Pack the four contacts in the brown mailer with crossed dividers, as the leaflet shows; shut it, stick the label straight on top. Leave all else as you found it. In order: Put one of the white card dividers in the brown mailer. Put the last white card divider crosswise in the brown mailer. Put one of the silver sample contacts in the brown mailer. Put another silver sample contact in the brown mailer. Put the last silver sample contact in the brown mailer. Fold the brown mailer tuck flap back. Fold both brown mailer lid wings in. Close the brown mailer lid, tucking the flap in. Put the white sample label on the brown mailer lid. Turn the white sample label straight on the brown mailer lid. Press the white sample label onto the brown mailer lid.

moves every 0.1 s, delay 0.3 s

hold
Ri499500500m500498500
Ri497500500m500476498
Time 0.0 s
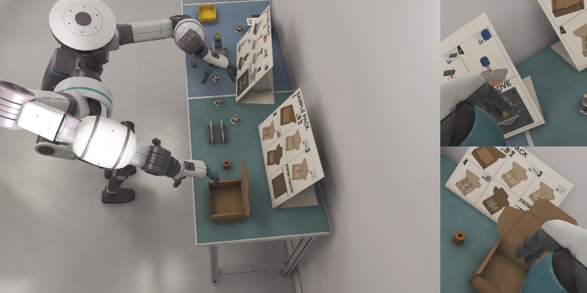C559 R477809398499600500599501514119t521486652i530630654m506630655e353701405 L501819538500600500401500486119t521514652i530370654m506370654e452821632

Ri494500500m501446482
Ri493500499m502433454
Rm502452448
Rm502479463
hold
Rm501498492
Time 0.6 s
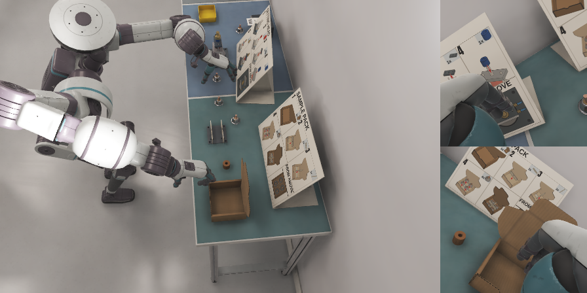C559 R477809398499600500599501514089t521486652i523627654m507565623e353701405 L501819538500600500401500486119t521514652i530370654m506370654e452821632

Rm500500494
Li499500500m500502500
Li497500500m500524498
Li494500500m500553482
Li493500499m502566454
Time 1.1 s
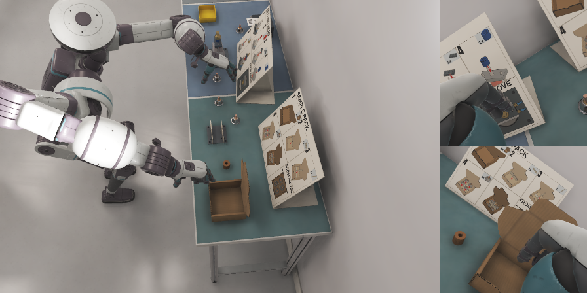C559 R477809398499600500599501514083t521486652i522625654m509554594e353701405 L501819538500600500401500486119t521514652i530370654m506370654e452821632

Lm503548449
Lm502522463
hold
Lm500502492
Lm500500494
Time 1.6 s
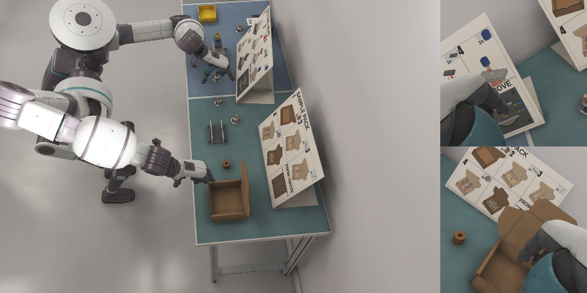C559 R477809398499600500599501514083t521486652i522625654m508555593e353701405 L501819538500600500401500486085t521514652i522374654m508443606e452821632

R500498500 L500498500
R500494500e499495500 L500494500e499495499
R499488500e499489499 L499488500e498490499
R499483500e499483499 L499482500e497485498
R499479500e499480500 L499478500e497482498
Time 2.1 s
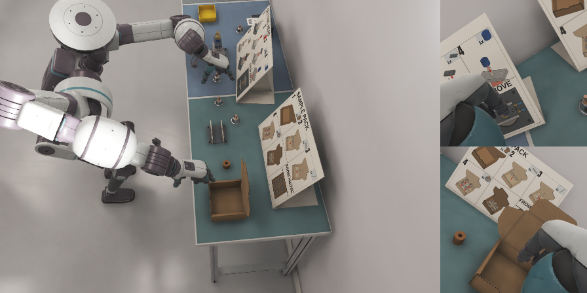C559 R477809398499600500599501514083t521486652i522625654m508555593e353701405 L501819538500600500401500486083t521514652i522374654m508445593e452820632

R500475500500500499500e498478501 L500475500e498479497
R500472500e497477502 L500473500500500499500e498478496
R500473500e498478501 L500474500e498478497
R500477500e500479500 L500477500e498479497
R500479500e500480500 L500478499e498480497
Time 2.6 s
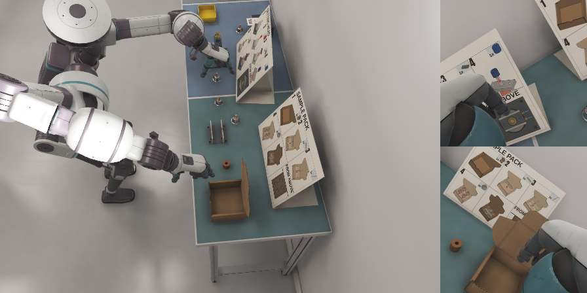C559 R477798398500600500599500514083t521486652i522625654m508555593e351693405 L501807538501600500401501486083t521514652i522374654m508445593e451812631

R501479500e500480500 L500478499e498481497
R500479500e500480500 L500480500e497481498
R500479500e500479500 L500479501e497481499
R500478500e500479500 L500478501e497480498
R500479500e500479500 L500479500e497481498
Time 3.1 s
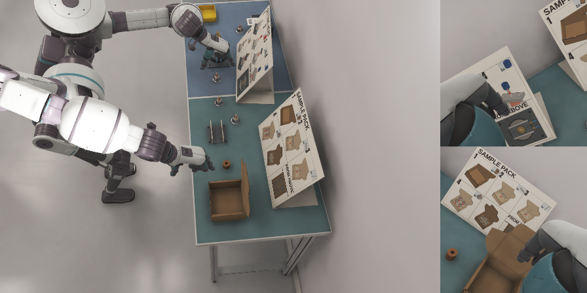C559 R477786398500600500599500514083t521486652i522625654m508555593e351681406 L501796538501600500401501486083t521514652i522374654m508445593e450801630

R500479500e500479500 L500479500e497481497
R500479500e499479500 L500478500e497481497
R500478500e499478500 L500479500e497482497
R500480500e501478500 L500480500e496482497
R500479500e501477501 L500479500e496482496
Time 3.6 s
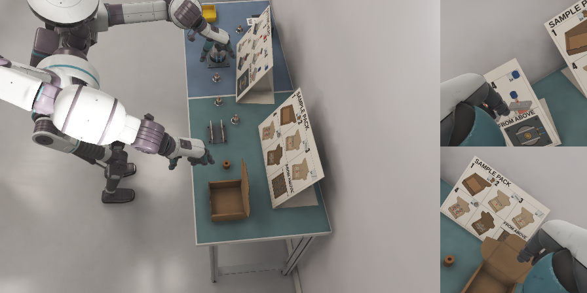C559 R477773398500600500599500514083t521486652i522625654m508555593e351670406 L501783538501600500401501486083t521514652i522374654m508445593e448790629

R500480500e501477501 L500480500e495484496
R500479500e501476501 L500479500e495485494
R500480500e502476501 L500481500e494486494
R500484500e504476500 L500484499e492487495
R500490500e507479498 L500491500e490489497
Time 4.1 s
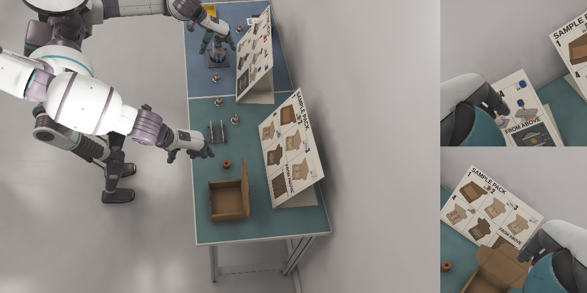C559 R477762398500600500599500514083t521486652i522625654m508555593e351658406 L501772538501600500401501486083t521514652i522374654m508445593e446781627

R501496500500500501500e506486498 L501497500500500501500e493495498
R501501500e505495500 L501503500e497501499
Le500503499
hold
hold
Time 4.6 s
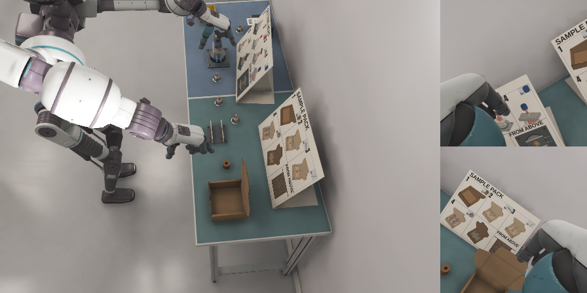C559 R477756398500600500599501514083t521486652i522625654m508555593e353647405 L501766538501600500401501486083t521514652i522374654m508445593e442775625

hold
R500499500
hold
R503501501501500499500
R504502502501500497500
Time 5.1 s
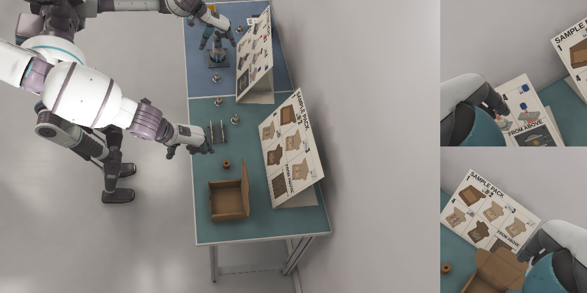C559 R477757398499600500599501514083t521486652i522625654m508555593e354647406 L501767538500600500401500486083t521514652i522374654m508445593e442776624

R505503503501499496500 L500499500
R506504504502499496500
R508505505503499495500
R510506506503499493500e499512486
R511507507503499492500
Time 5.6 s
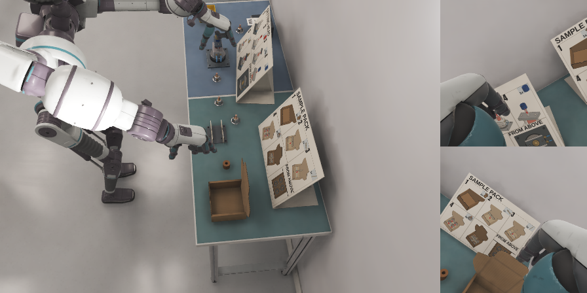C559 R479758399503600501599497515083t521486652i522625654m508555593e354649403 L501767538500600500401500486083t521514652i522374654m508445593e442776624

R512507508504500492500
R513507509504500491500
R514507509504500491500
R515508509504501490500
R515508510504501490500
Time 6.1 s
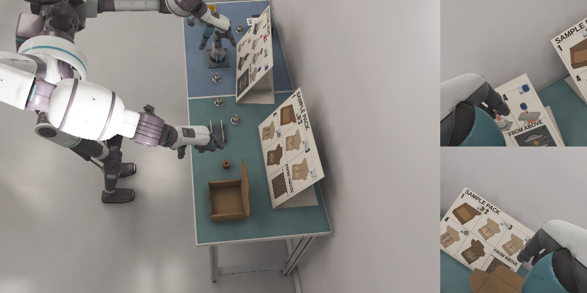C559 R486761403516598507597483515083t521486652i522625654m508555593e353656395 L501767538500600500401500486083t521514652i522374654m508445593e442776624

R515508511504502490500
R516508511504503490500
R515509511504504490500e502535474
R515509511504504490500e502540472
R514510511504506491500e504542473
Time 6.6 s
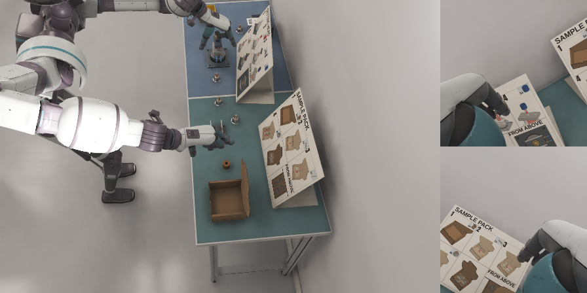C559 R495765409533593513593466511083t521486652i522625654m508555593e354668383 L501767538500600500401500486083t521514652i522374654m508445593e442776624

R513511512504506492500
R512512513504506493500e507544478
R511513514503507494500e508547479
R510513515502507495500e510547481
R508513515502507497500e511546484
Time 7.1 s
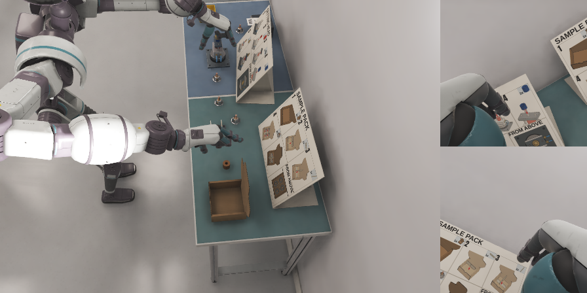C559 R503770415549586516587451500083t521486652i522625654m508555593e356687370 L501767538500600500401500486083t521514652i522374654m508445593e442776624

R505516516502507498500e512547486
R503518517502507500500e515549489
R502517519501507501500e517547492
R500518521501506503500e517546494
R498519523500505504500e519546497
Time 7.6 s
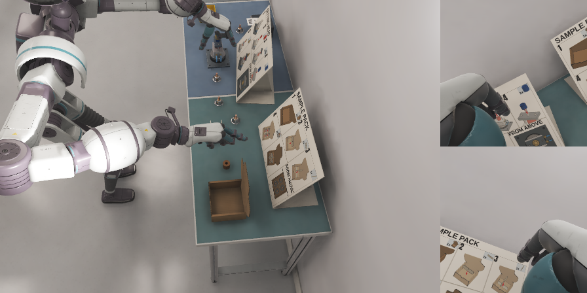C559 R507778423556582513583446486083t521486652i522625654m508555593e361711361 L501767538500600500401500486083t521514652i522374654m508445593e442776624

R496518525500505506500e519545498
R493519525500504507500e520544501
R491519527499502507500e520544504
R490517528499501508500e520541505
R489514528498500509500e521538507
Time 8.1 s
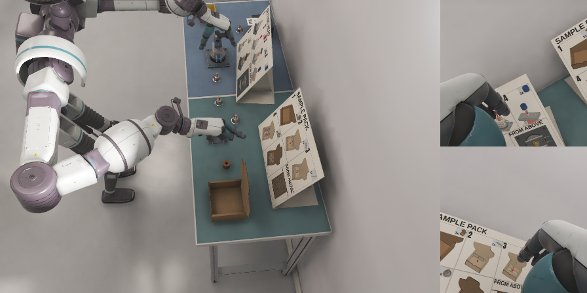C559 R507788434550586509585453477083t521486652i522625654m508555593e371736358 L501767538500600500401500486083t521514652i522374654m508445593e442775624

R487516529498499509500e521539509
R486513528498498509500e520537511
R485512528498498509500
R484510527498497508500
R484508526497496508500
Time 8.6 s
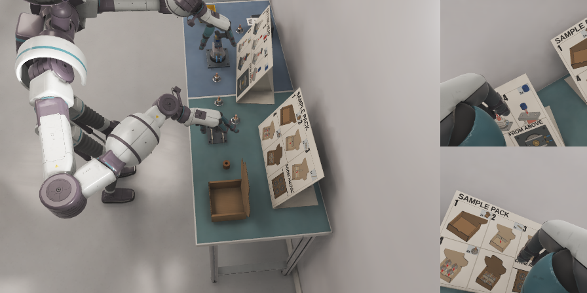C559 R500797449537593506591465477083t521486652i522625654m508555593e381757361 L501766538500600500401500486083t521514652i522374654m508445593e442776624

R484507524497496508500e518527513
R485506522498496508500e517526514
R485506520498496507500e515522513
R486504518497495506500e514518512
R487503516497495506500e513516512
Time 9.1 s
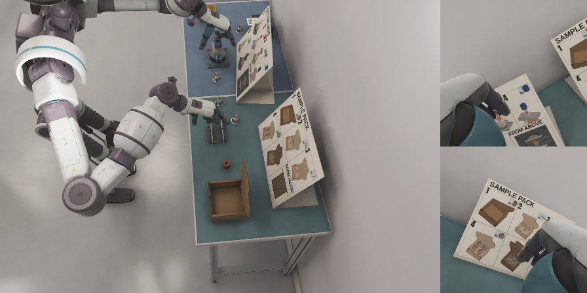C559 R491802463523597504596478484083t521486652i522625654m508555593e391773367 L501767538500600500401500486083t521514652i522374654m508445593e442776624

R489501514498496505500e512514511
R490501512499497504500e509512509
R492502510499497504500e508510508
R494501508499497503500e507507507
R495501505499498502500
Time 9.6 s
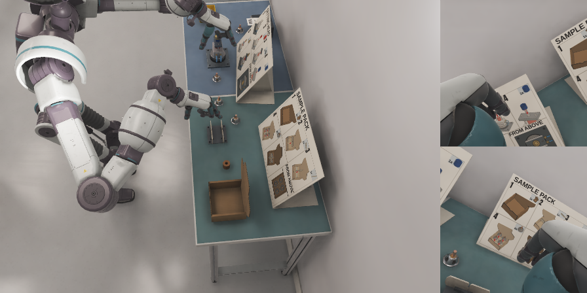C559 R484804472512599502599488493083t521486652i522625654m508555593e398782373 L501767538500600500401500486083t521514652i522374654m508445593e442775624

hold
R499499501
hold
hold
R504510501t500501500i499499500 L497510502500500499500t500499500i499501500e496498510
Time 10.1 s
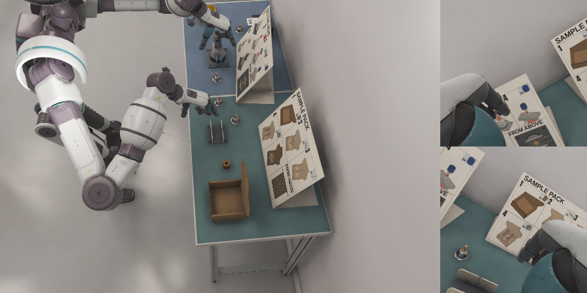C559 R481804475509600501600491496083t521486652i522625654m508555593e401786376 L501767538500600500401500486083t521514652i522374654m508445593e442776624

R509520501t500504501i499495500 L493521504500499499500t500496501i500505500e491496522
R514532502t500507501i500493500 L488533507500499499500t500493501i500507500e486492532
R517538502499500500500t500509501i500493499 L486539509500499498500t500491501i500507499e483486538
R517541502t500511501i500494499 L484546510500498498500t500489501i500506499e482487538
R516539502t500511500i500493499 L483548510499498498500t500489500i500507499e482501530
R513531501t500511500i500492500 L483547509499498498500t500489500i500508500e481518521
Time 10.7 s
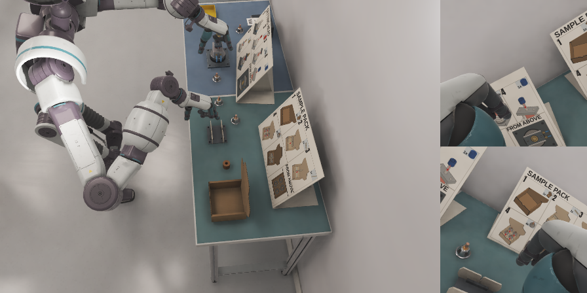C559 R485812475508600501600492496076t522490653i521618656m508555593e400789377 L498775539502600501401502485076t522510653i522382656m508445593e439774632

R509521501t500511500i500490500 L483547509499498498500t500489500i500510500e480526516
R505509500t500511500i500490500 L484544508500498498500t500489500i500511500e481524514
Rt500511500i500489500 L486542508500499498500t500489500i500511500e482522512
Rt499510500i500489500 L489531506t500490500i500511500
Rt500510500i501489500 L492522505500499499500t499490500i500511500
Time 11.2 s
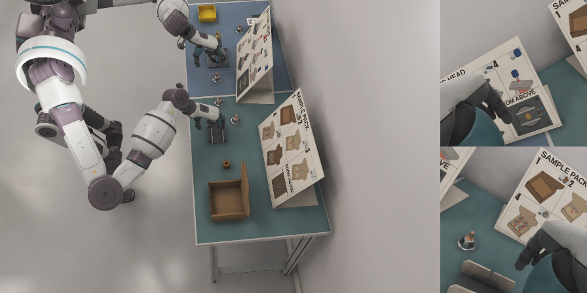C559 R492829476508600500600492496053t522507653i521606655m508555593e399797380 L490799545507600500402507482053t522493653i522394655m508445593e429777647

Rt500509500i501489500 L496510502t500491500i501511500
Rt500509500i501489500 L499504500t500491500i501511500
Rt500510500i501489500 Lt500490500i501511500
Rt500510500i500495500 Lt500490500i500505500
Rt500511500i500495500 Lt500489500i500505500
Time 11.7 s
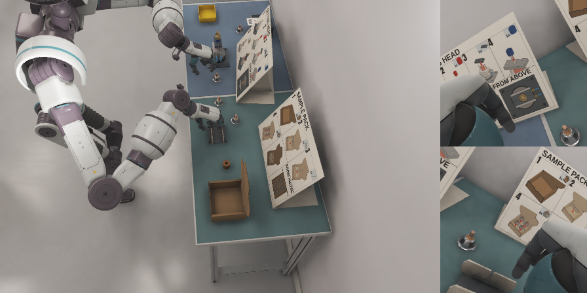C559 R492830476508600500600492496031t521521653i522591655m508555593e399797380 L485814548509600501402509480031t521479653i522410655m508446593e423785651

Rt500502499i500495499m500500499 Lt500498499i500505499m500500499
Rt500500499i500498500m500499500 Lt500500499i500502500m501500500
R500506500t500501500 Lt500499500
R499517499t500502500i500499500 Lt500498500i500501500
R499524498t501505499i501495498m500500498 Lt501495499i501505498m500500498
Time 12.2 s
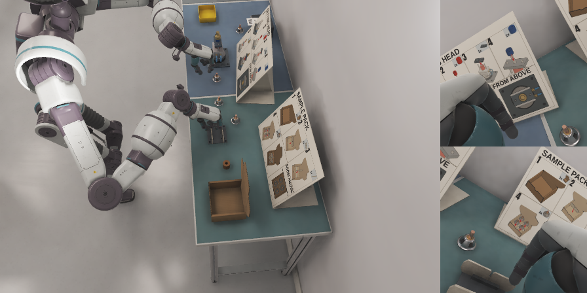C559 R492830476508600500600492496009t521536653i523578655m508555593e399797380 L485814548509600501402509480009t521464653i523422655m508446593e423785651

R500524498t500501500i500501500m500501500 Lt500499500i500499500m499500500
R500520499t500501500i500500501 Lt500499500i500500501
R500517500t500503500i500498500m500500499 Lt500497500i500502500m500500499
R500513500t500501500i500499500m500500501 Lt500500501i500499500m500500501
R500508500t499504500i500497500 Lt500500501
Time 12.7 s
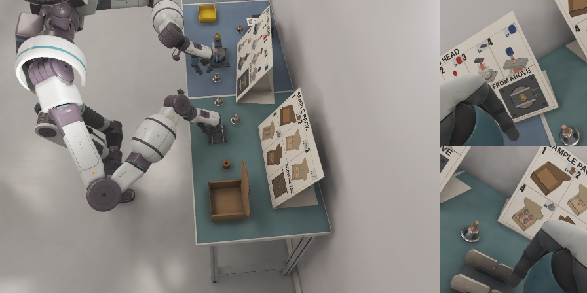C559 R492839475508600500600492496005t522539652i524574654m508554592e397799380 L485814548509600501402509480005t522462652i524426654m509446592e423785651

R500503500i500497501m500500501
Rt500503500
Rt500503500i501494500
Rt500503501i501494500
Rt500503501i501494500
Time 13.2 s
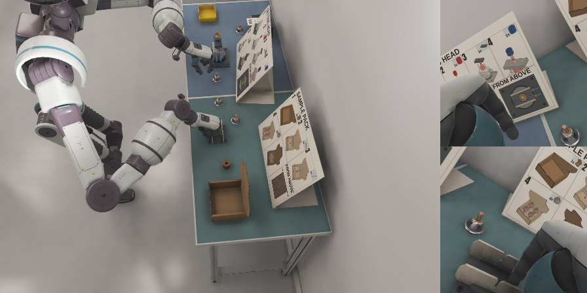C559 R492844475508600500600492496002t521541653i524573655m508554593e395801381 L485814548509600501402509480007t522462654i524423655m508446593e423785651

Rt500504500
Rt500506499
Rt500503499i500496499
R500494500t501506498i501493498m500500498
R500482500t501510497i502489496m500499496
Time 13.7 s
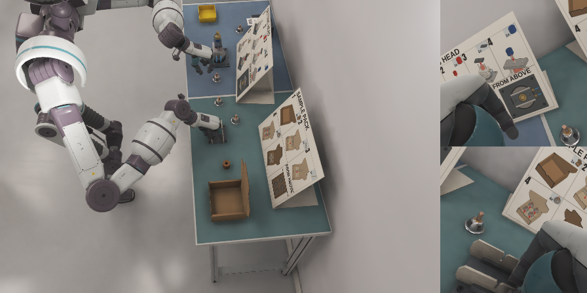C559 R492844475508600500600492496000t521545654i525566655m508554593e395801381 L485814548509600501402509480007t522461654i524423655m508446593e423785651

R500472498t501511497i502489496 L502501494
R500467495m500500496 L504503484
R502469483m500500496 L508507471e517504475
R504475467m500500496 L511510460e523505465
R505482454m500500496e479455470 L513511452e525507457
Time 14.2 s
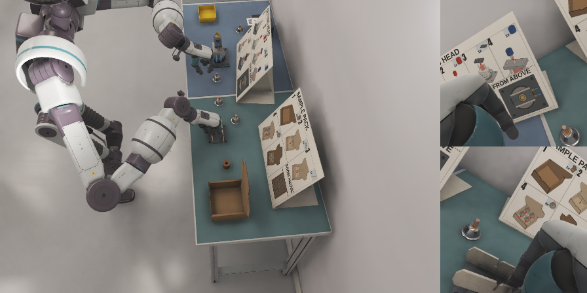C559 R492839475509600500600491496000t521546653i525564655m508554590e396799380 L485814547509600501402509480007t522461654i524423655m508446593e423785650

R506486448e473448468 L513512450e523509454
R506486445m500500496 L514510450e521507453
R506488445 L514511451e519506453
R506490445m500501497 L514512450e517505453
R507492444 L514512450e514504453
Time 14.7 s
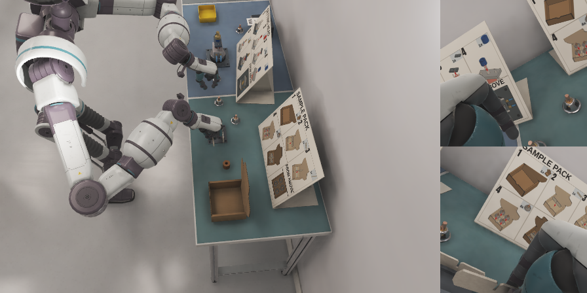C559 R494825457508600500600492496000t521547653i525565655m509554584e389781369 L491819526509600501402509480007t522461654i524423655m508446593e434789631

R507496444 L514512450e512503452
R507500444t502509497m500501498 L514511450e510503452
R507504444 L514511451e508502453
R507505443 L513511454e506501455
R506506444 L511509461e504500462
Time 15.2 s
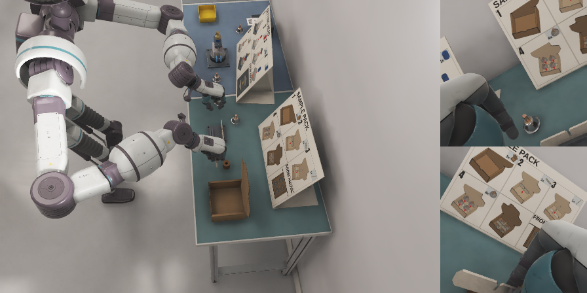C559 R497821427508600500600492496000t521547653i525565655m509555580e375749359 L498826499508600501402508480007t522461654i524423655m508446593e442791605

R506507447 L508507471e504496474
R505505455 L505503483e504491486
R504503467
R503501481 L501500500
R501502493
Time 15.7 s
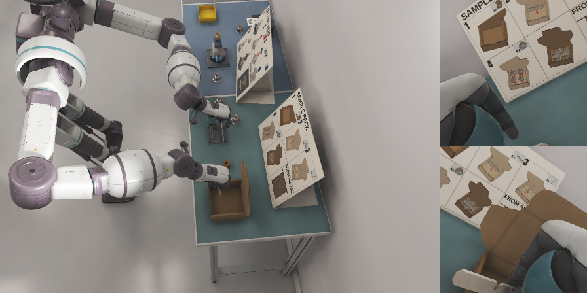C559 R500823398508600500600492497000t521547653i525565655m509556578e370729359 L503831477508600501402508480007t522461654i524423655m508446593e446791583

hold
R500500500
hold
R505504501500502500500 L501505501e501497502
R515511502500505500500 L503514502e503492503
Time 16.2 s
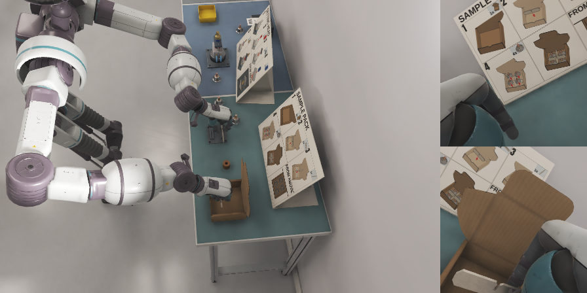C559 R501824388508600500600492497000t521547653i525565655m509556578e370726359 L504831475509600501402509480007t522461654i524423655m508446593e446789582

R520520501500507501500 L504520503500499500500e503493503
R518529500500506501500 L504520502e500500501
R511532501499504500500 L502518501e498506500
R504530501 L500515500
R500524500 L499510500t500495499i500503500
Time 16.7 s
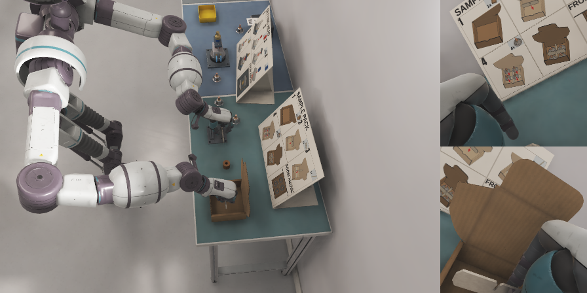C559 R507830388507600500599493489000t521547653i525565655m509556578e372738358 L505837476509600501403509479007t522461654i524423655m508446593e447787582

R499517500 L499505500t499493499i500504500
R500511500t501505499i501495499 L499503500i500504500
R500506500t501500500i500499500 Lt500496500i501504500
Rt500499500i500501500 Lt500497500i500504500
R500500500 Lt500497500i500504500
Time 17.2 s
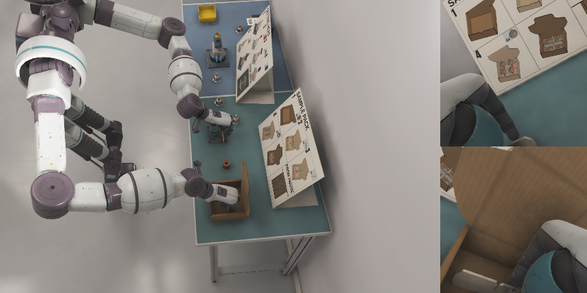C559 R508843388507600499599493487000t521547653i525565655m509556578e375752359 L505843476509600501403509479000t521457653i524426655m508446593e446790582

Rt500499500i500502500 Lt500496500i500505500
Ri499504500 Li500505500
Rt501497499i499510500m500500501 Lt500501500i500502500
Rt501494499i498514499m500499506 Lt501497499i501504498m500500499
Ri498514498m500499507 Lt501493497i501507497m500501496
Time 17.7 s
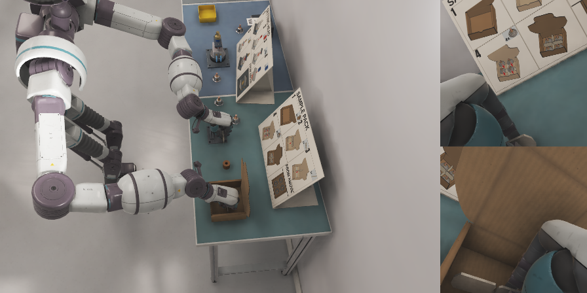C559 R509844388508600499599492487000t521543654i526564655m509556578e375753359 L505843476509600501403509479000t521452653i524431655m508446593e446790582

Rt500498500i499506500 Lt501490497i501508497
Rt500502500i500500501m500497506 Lm500500496
Rm500498505 Lm500500496
Rm500499505 Lm500500496
Lm500500496
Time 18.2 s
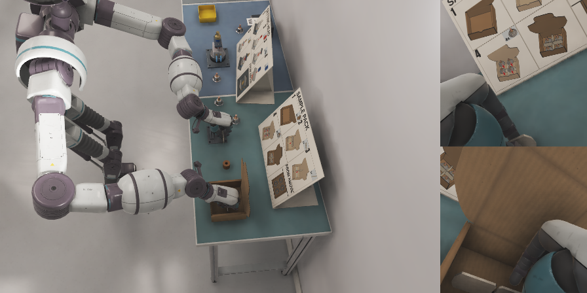C559 R509844388508600499599492487007t522538653i523578654m509555585e375753359 L505844476509600501403509479000t521451653i525433655m508446590e446790582

Rm500501502 Lm500500496
Ri500498500m500502502
Rt500503500i500496500 Lm500500496
Ri500496500
Rt500504500i501495500m500500501
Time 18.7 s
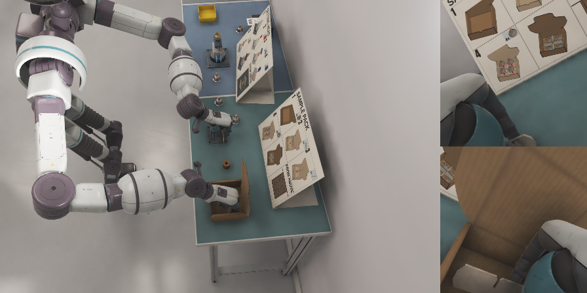C559 R509844388508600499599492487003t522541653i524575655m509553591e375753359 L505843476509600501403509479000t521451653i525433655m508446583e446790582

Rt500503500i501495500 Lm500499498
Rt500503500i501495500
Rt499503500i500495500
Rt499503500
Rt499500500i500498499
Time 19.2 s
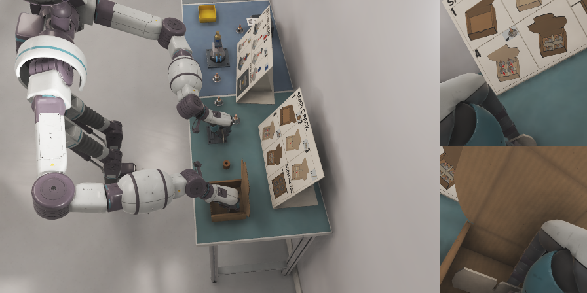C559 R509844388508600499599492487000t522545653i525570655m509554593e375753359 L505843476509600501403509479000t521451653i525433655m508446580e446790582

Rt501503499i501495498m500500498
Rt501507498i501492497m500499496
Rt501509497i501492497
Rt501509497i501491497m500500496
Rm500500496
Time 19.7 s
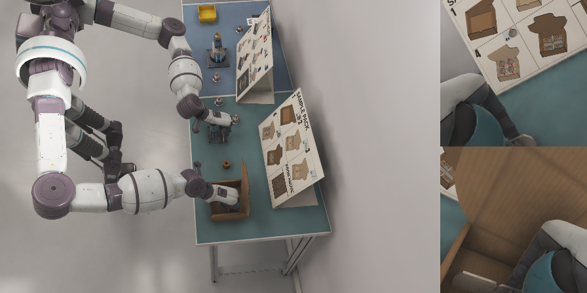C559 R509844388508600499599492487000t521546653i525566655m509554592e375753359 L505843476509600501403509479000t521451653i525433655m508445579e446790582

Rm500500496
Rm500500496
hold
Rm500500496
R500499500
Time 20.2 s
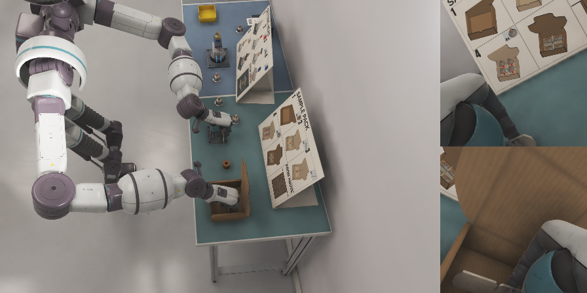C559 R509844388508600499599492487000t521547653i525565655m509554586e375753359 L505843476509600501403509479000t521451653i525433655m508445579e446790582

R500494500m500500497
R500491500m500501498
hold
Rm500502498
hold
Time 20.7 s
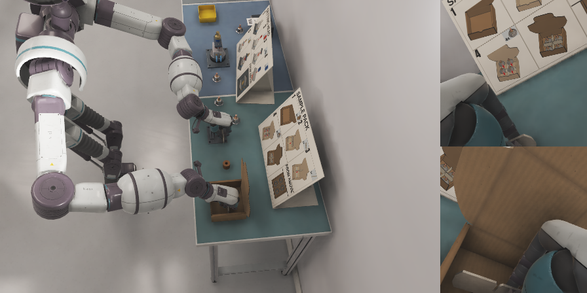C559 R509843388508600499599492487000t521547653i525565655m509554581e375752359 L505844476509600501403509479000t521451653i525433655m508445579e446790582

R500500500
R500501500501500499500
R499504500501500498500
R499506500501500498500t501506498i501495498
R500504501t500501500i500499500
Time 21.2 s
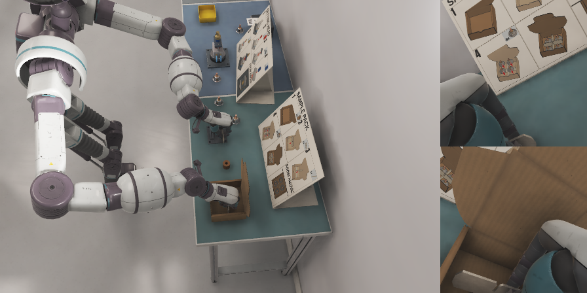C559 R509842388508600499599492487000t521547653i525565655m509556578e375751359 L505844476509600501403509479000t521451653i525433655m508445579e446790582

R500502500t500499500i500501500
hold
Rt500499500i500501500
Rt500499500i500501500
Rt500496500i499504500
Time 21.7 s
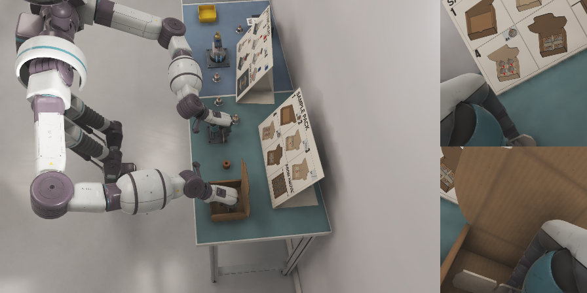C559 R508844388510600500599490487000t521545653i525566655m509556578e375751359 L505844476509600501403509479000t521451653i525433655m508445579e446790582

Rt500494500i499508500m500499505
Rm500497506
Rt500498500m500499509
Rt501501500m500500504
R500497500m500500503 L500497500
